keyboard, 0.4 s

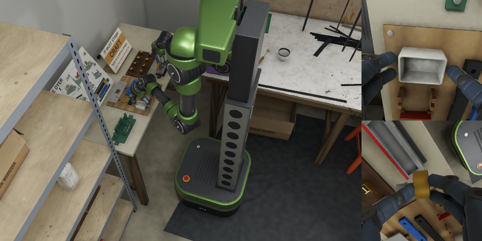R -184 1466 1492, 0 100 0, 66 1 -75, 15, tips 0 -16 145, 12 16 146, -12 16 146. L -295 1548 1242, 1 100 2, -94 0 35, 64, tips 0 41 145, 12 -40 146, -12 -40 146. Base. Camera 2369, -3 81 58, 100 4 0

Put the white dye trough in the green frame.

R> x15 L> x9 thumb 0 -5 0 index 0 5 0 middle 0 5 0
